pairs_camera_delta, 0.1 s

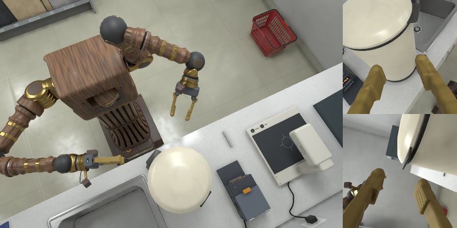R -204 179 882, 100 -6 3, -1 30 95, 44. L 35 1 895, -24 92 32, -96 -28 6, 45. Camera 2177, 1 -31 -95

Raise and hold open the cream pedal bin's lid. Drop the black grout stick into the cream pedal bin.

R: position x=-36 y=-5 z=-10 rotation rx=-0.2 ry=-0.1 rz=-0.3 | L: position x=-1 y=-6 z=-9 rotation rx=-1.5 ry=+0.6 rz=-0.3
